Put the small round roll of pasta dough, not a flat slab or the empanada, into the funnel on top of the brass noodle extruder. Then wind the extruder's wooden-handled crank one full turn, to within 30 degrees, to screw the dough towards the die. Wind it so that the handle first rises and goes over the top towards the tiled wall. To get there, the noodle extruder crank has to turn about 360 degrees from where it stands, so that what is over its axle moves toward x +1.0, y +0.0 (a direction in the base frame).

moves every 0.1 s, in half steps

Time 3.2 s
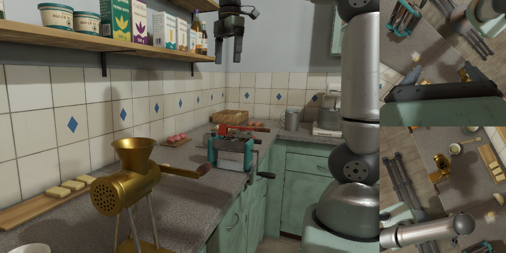C512 R528489461498600499536500407110e597457408

hold
R499502502
R498510509503500497500
R494524519506498490500
R490540531511496483500
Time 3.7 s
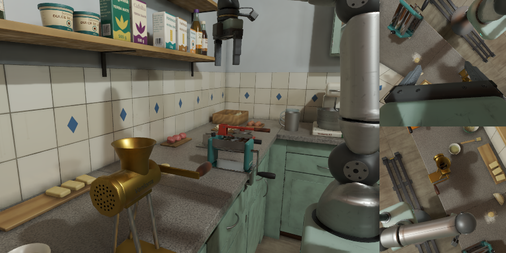C512 R527491463501600501537501407110e595457408

R487556544517494477500
R486568554519492471500
R484578565522488468500e452510535
R482586574524482465500e450514544
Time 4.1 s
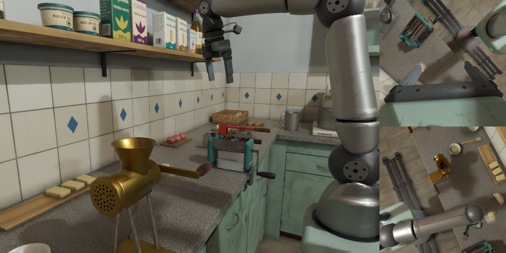C512 R524506474521596516543505410110e586459414

R483592582525476464500e446518548
R477600583524468463500e443524554
R470604585524460463500e447530563
R464608582521454466500e450536568
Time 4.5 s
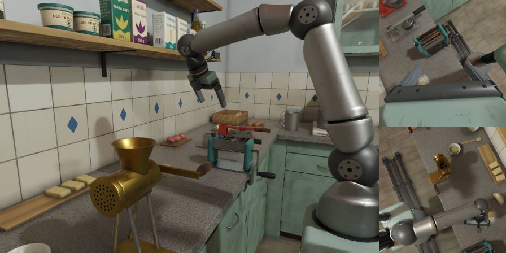C512 R519527493540583540565505424110e574464426

R452612575517448470500e455540572
R443614564514444475500e462544575
R435614552510440479500e469546576
R428610536506438484500e478550576
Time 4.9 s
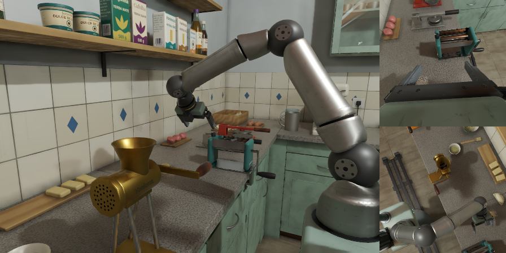C512 R507552507534569563590496457110e565474443

R424606519502440491500e486550575
R422598502500442497500e493550570
R422586489497444500500e501548564
R426570479496448505500e505546556
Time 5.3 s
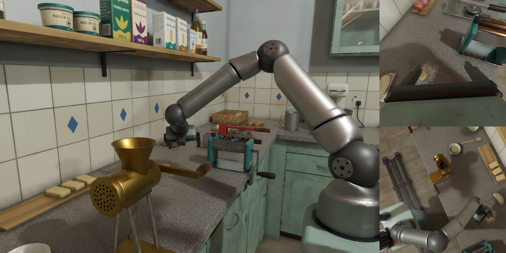C512 R490574508507568573600492499110e563485458

R433556474496454507500e508540549
R444542471495462509500e509536542
R455530472496470507500e510530535
R466520479498476506500e508522525
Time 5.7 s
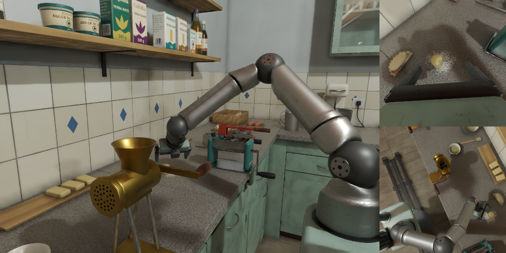C512 R479583503484570569597497526110e564493468

R476512485498484506500e506514518
R489506491e504508508
R497502497
hold
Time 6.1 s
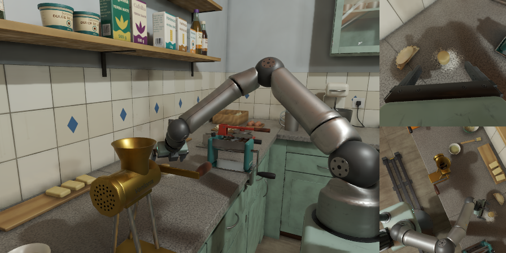C512 R474585500475570567594500535110e565496470

hold
hold
R498512514500500500482
R495526530500500500460
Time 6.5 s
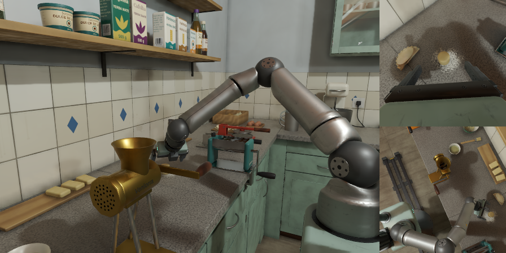C512 R474586502475570567594500535110e565496471

R489538541500498500460
R488540542500498500477
R489536538
R491530532500500500487
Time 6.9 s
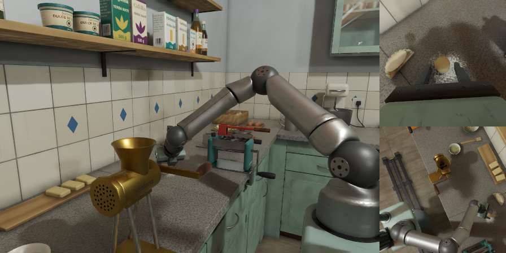C512 R472594510475571566594500535057e562503474

R495522522
R495514512
R498506506
R499502502
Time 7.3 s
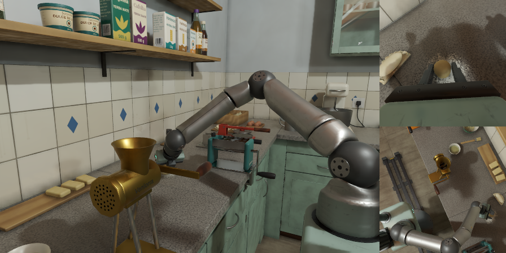C512 R471598514475571566594500535044e561506476

hold
R500500500
R500500500500500500497
R500500500500500500496
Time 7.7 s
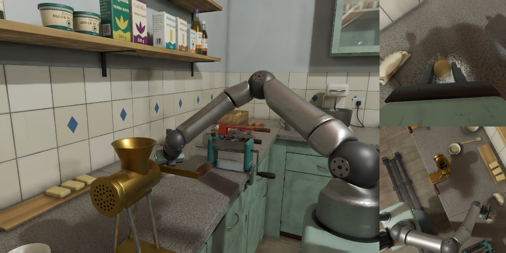C512 R471598514475571566594500535041e561506476

hold
R500500500500500500497
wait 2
R500496500
R500472497500500500497e510488498
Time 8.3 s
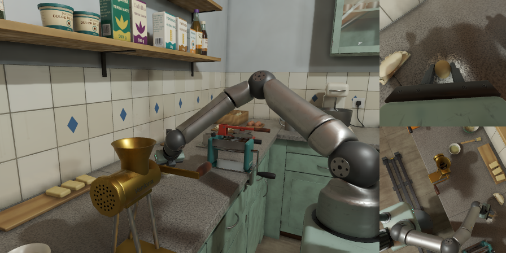C512 R471597514475571566594500535038e561506476

R501444493500500500496e518470491
R503420484500496500500e524452481
R501406474500492500500e532442472
R498402465500482500500e541438470
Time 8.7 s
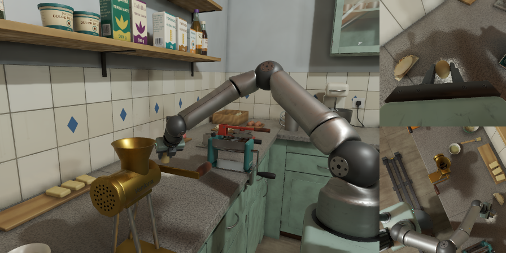C512 R471581510473570566592500538035e566497472

R496404455500470500500e551438470
R496408446500464500500e556442468
R495412438498464499497e554448467
R494418432498464499496e551452467
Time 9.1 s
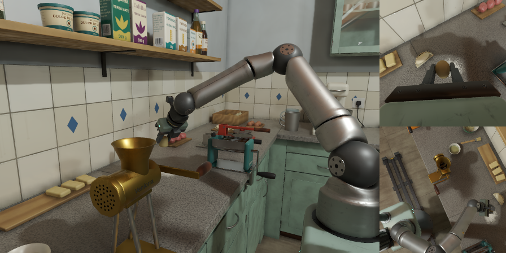C512 R470561499458571557580500560034e578484465

R494422427500464500509e547458469
R495428420500464500497e545466472
R496432415500464497500e542474475
R497436411498464499500e538482483
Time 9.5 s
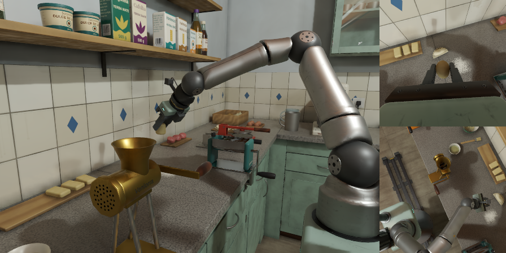C512 R469545481445571543561499579033e588476458

R495442407498464499496e533488492
R495448404500464500509e526496501
R495454401500464500497e522504508
R496458400498464499496e512510513
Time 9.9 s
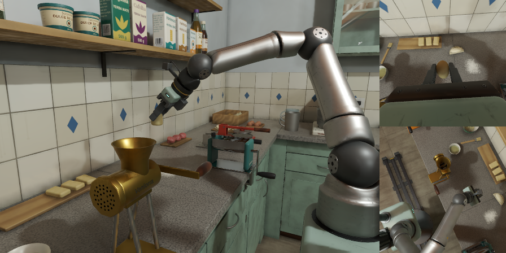C512 R468533460435571527537499593031e594474458

R496460397498464499509e504512517
R495464394498464499500e494514519
R495470394498464499500e486516520
R495476394498464499500e479516516
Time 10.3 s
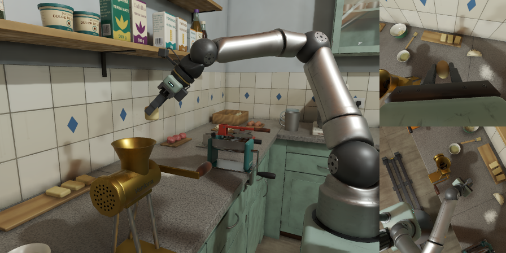C512 R468525437431572508510499599031e594477461

R497478390500464500500e471514515
R498482388500464500500
R498488391498464499500
R498492391498464499500
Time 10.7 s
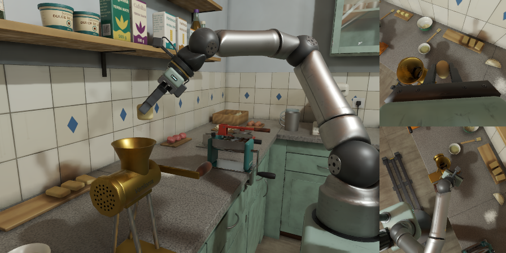C512 R467521412432573489483499599031e586480463

R498494391498466499500e446516502
R499498397498472499500e448510493
R498502409500480500500e457500482
R499504433499490502500
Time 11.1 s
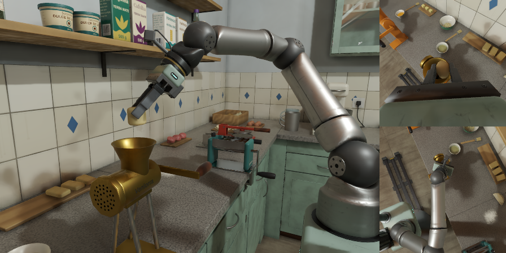C512 R467520390437573474462500593031e575481461

R499504457
R500502479
hold
hold
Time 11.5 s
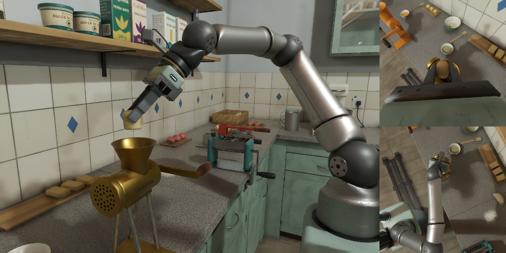C512 R467521384437573473461500592031e573480458

hold
R499524504
R499550510
R499562510
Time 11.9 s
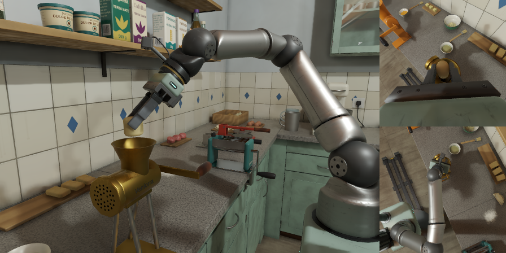C512 R467527385437573473461500592031e573480458

R500558506e496502502
R500546503500502500500e496502499
R500530503500502500515
R500514500
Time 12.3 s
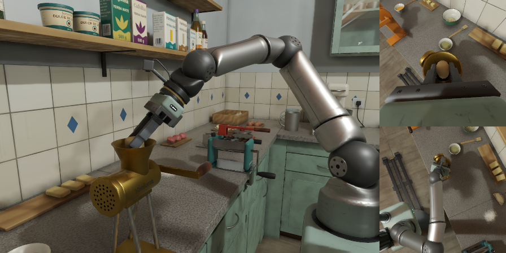C512 R467537386436573474462500593033e573480458

R500504500
hold
hold
hold
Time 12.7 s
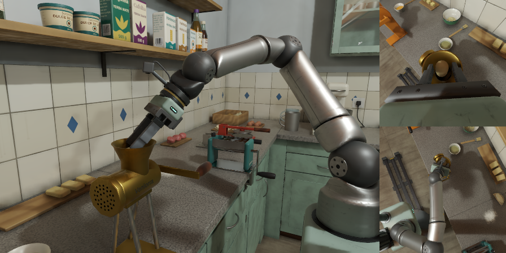C512 R467537386436573474462500593046e573480458

hold
R513480506
R531462516503498500500
R555456528506486500500
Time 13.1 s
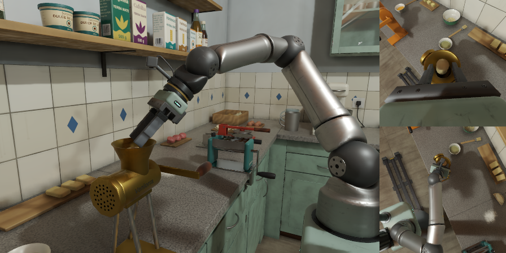C512 R470533387437573474462499592046e576480460

R573460538510474498504
R582474549510468498500e548566583
R586490550510466498508e548576580
R587510552513466498500e550578571
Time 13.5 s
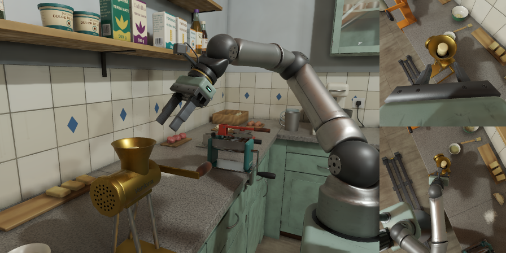C512 R487527397444576466443494582056e588493476

R586524550513466498504
R582540546513466498500
R576556541513466498500
R559574526511466496500
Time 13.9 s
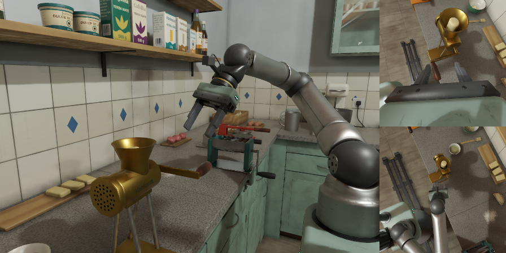C512 R505535407454580461424487564060e598509488

R536588510511468496500e498566530
R511592491511472496500e473548519
R494586476510476498500e458528509
R485570474e459514502
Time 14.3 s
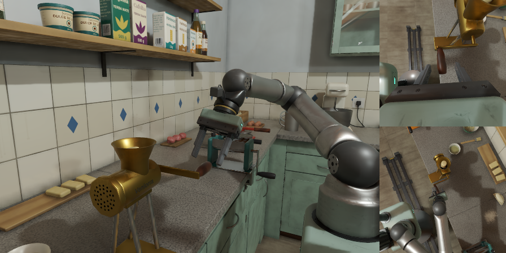C512 R509554406464583458412485545060e594520493

R483552477
R486536483500500500500
R491524489
R497510495
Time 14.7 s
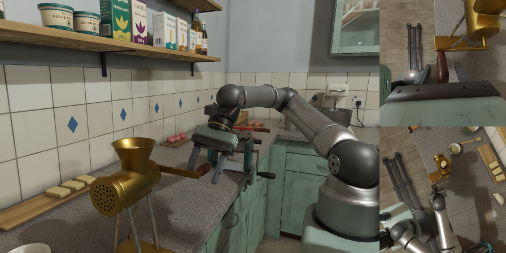C512 R506563402465584458411485543060e588521492

hold
hold
R500500500500500500460
R500500500500500500460
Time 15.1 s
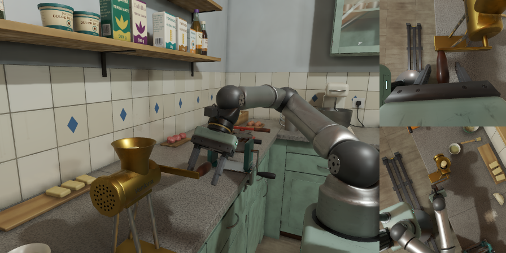C512 R506564402465584458411484543052e588521492

R500500500500500500460
R500500500500500500473
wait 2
R497488500504500508500
R496476502509500518500
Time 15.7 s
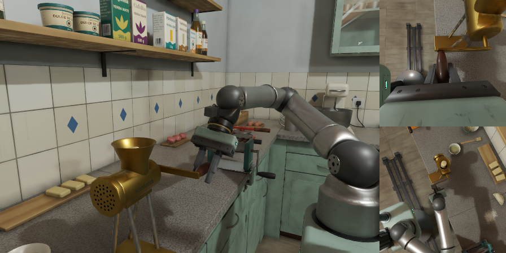C512 R505563402464584459411483543027e589521492

R492462504514500527500
R488452505517500535500
R482448509519500537500e531470492
R477446512519500537500
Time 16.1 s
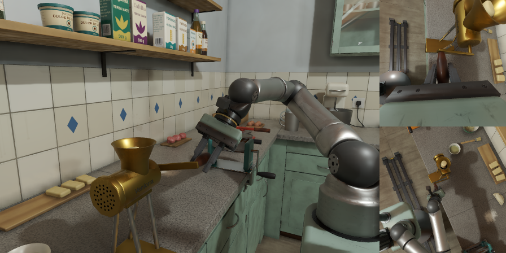C512 R504554403446578467418460540027e594514490

R470446514519500537500
R465446517517500538500
R456450521517500538500
R454450524519500540500
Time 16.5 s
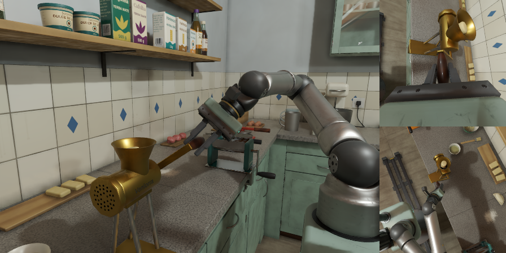C512 R498543405428565476431436533027e599509488

R448454527519500540500e503498497
R443458530519502540500e493508502
R442466532517500538500e486518507
R442476532519500537500e478528513
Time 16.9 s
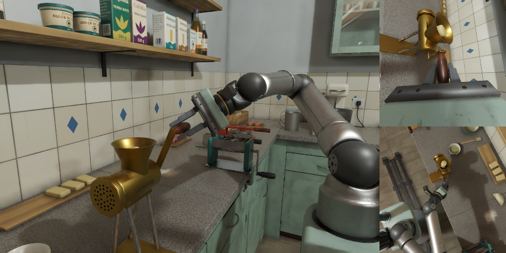C512 R487534410413546483451416523027e598509488

R440482533520502538500
R436490535519502537500
R428502539517502535500
R423512542515500531500
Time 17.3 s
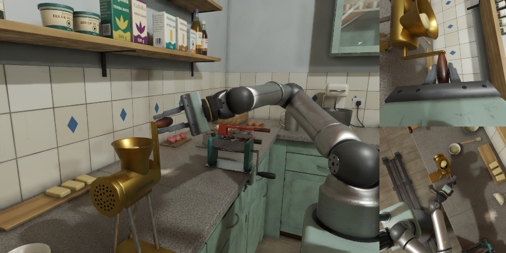C512 R474531417404524488474404512027e590519492

R423530542
R425546542500502500500
R431560538493502484500
R430576540488504471500
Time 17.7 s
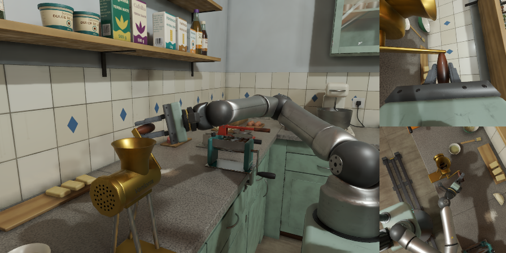C512 R460538424403522487476404511027e582527493

R439588535484502466500
R451594530484502466500
R462604523483502467500
R475610518485502469500e468512494
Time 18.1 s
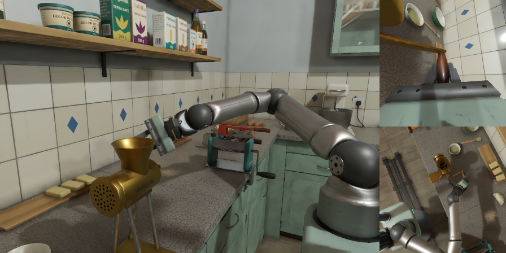C512 R452555427411543483454414522027e577522490

R489616509488502471500e472524500
R503618503488502471500e479528503
R521614494488502471500e488526505
R536608486488502471500e492528506
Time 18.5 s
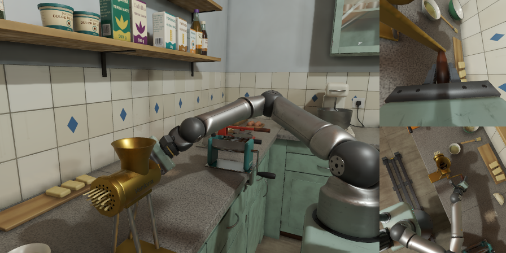C512 R454575427422559479438427530027e573525490

R553598477486500473500
R567586470486500473500
R581568464486502473500
R592550457488502471500e520500507
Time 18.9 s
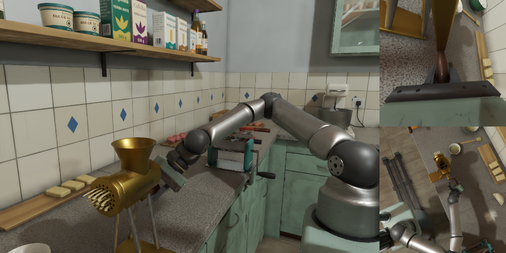C512 R466590421435571473425445537027e574526490

R600528453488500471500e525490505
R604506452486500473500e531482503
R604486452486500473500e536476501
R600470453486498470500e536476501
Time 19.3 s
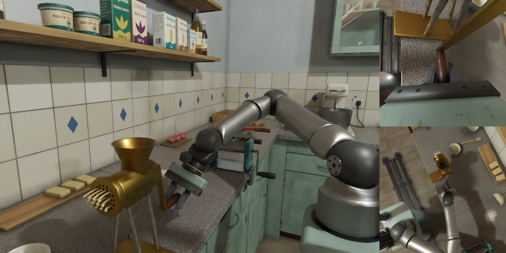C512 R485592412452580464415468542027e579523491

R594452457486498473500e537476500
R587438459485500471500e534480500
R578426464485500469500e526488501
R567416470486500470500e518490500
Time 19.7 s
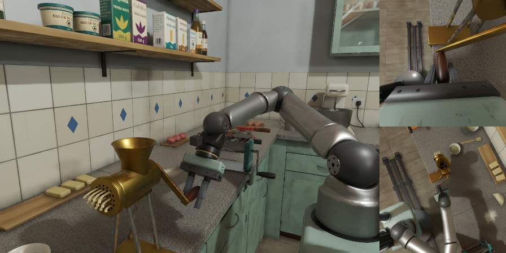C512 R501581404471584455410493544027e584520491

R553410477486500470500e507490498
R541412482486500470500
R527424489488500480500
R519442493493498486500
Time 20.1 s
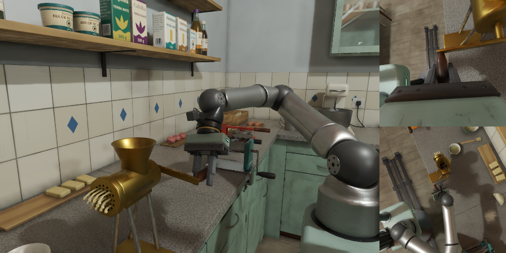C512 R507565401489584446411516543027e584519491

R515464494496498492500
hold
R514486496
hold
R513488498
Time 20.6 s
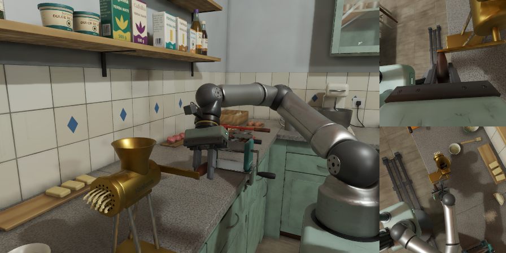C512 R507562401492583445412520543027e583519490

R507494498
R503500500500500500531
R502500501
hold
